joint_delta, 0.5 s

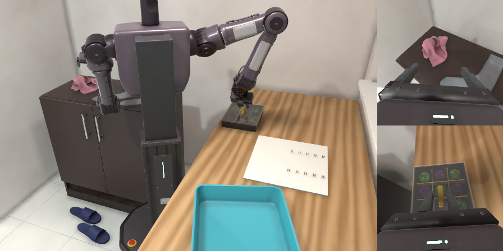R joints 36 117 -125 136 40 -29 -94, 208 -470 87, 56 -32 -76, -50 -86 0, 32. L joints 12 -1 7 119 39 -79 -49, 571 344 248, 73 18 -66, 8 -98 -18, 110. Torso joints 751. Base. Camera -1262 45 809, 87 -13 -48, -16 -99 -2

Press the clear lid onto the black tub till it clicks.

R654573415508407522463500 L499498501499499501499500 B500500500
